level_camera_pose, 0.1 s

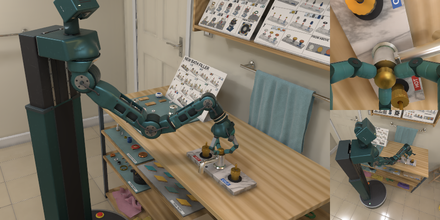R 253 804 1287, 0 100 0, -95 0 31, 27, tips 0 -22 137, 20 11 137, -17 10 136. Base. Camera 899, 1 42 91, 100 -1 0
R563701572500600500405500531027t500500500i500500500m500500500 B500500500

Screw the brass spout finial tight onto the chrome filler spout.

R563701572500600500428500569006t500516489i481489484m518490485
